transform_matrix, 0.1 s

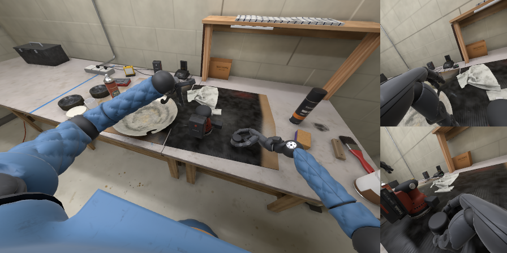R 569 -77 43, -23 82 -53, 96 27 0, 39, tips 17 17 123, 26 73 124, 6 73 125, -14 42 57. L 613 242 217, 36 -11 -93, -82 -51 -26, 88, tips 17 6 124, 28 -99 125, 6 -99 125, -13 -40 66. Camera 118 25 561, 65 22 -73, 31 -95 0
right matrix: -0.139 0.964 -0.226 0.569 0.514 0.265 0.816 -0.077 0.846 -0.003 -0.533 0.043; gripper: 0.039; thumb: 0.017 0.017 0.123; index: 0.026 0.073 0.124; middle: 0.006 0.073 0.125; ring: -0.014 0.042 0.057
left matrix: 0.448 -0.818 0.361 0.613 -0.851 -0.514 -0.110 0.242 0.275 -0.258 -0.926 0.217; gripper: 0.088; thumb: 0.017 0.006 0.124; index: 0.028 -0.099 0.125; middle: 0.006 -0.099 0.125; ring: -0.013 -0.040 0.066

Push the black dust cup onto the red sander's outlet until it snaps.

right matrix: -0.138 0.964 -0.227 0.568 0.514 0.266 0.816 -0.077 0.847 -0.003 -0.532 0.043; gripper: 0.024; thumb: 0.018 0.037 0.120; index: 0.025 0.062 0.122; middle: 0.006 0.063 0.122; ring: -0.013 0.042 0.057
left gripper: 0.094; thumb: 0.017 0.010 0.123; index: 0.029 -0.104 0.123; middle: 0.006 -0.101 0.124; ring: -0.013 -0.040 0.067
